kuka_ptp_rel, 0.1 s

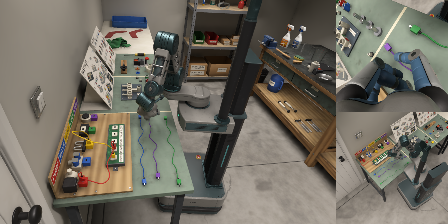R joints 2 -71 24 131 24 61 -35, 348 88 62, -4 -64 -77, 4 77 -64, 0, tips 0 21 128, 20 0 158, 0 -19 96, -20 0 158. Torso joints 586. Base. Camera 292 1101 834, -4 -80 -59, -100 -1 8

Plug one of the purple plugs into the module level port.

PTP_REL {A1 0.06, A2 0.01, A3 0.14, A4 0.04, A5 -0.07, A6 -0.18, A7 0.04}
GRIP(0.1)
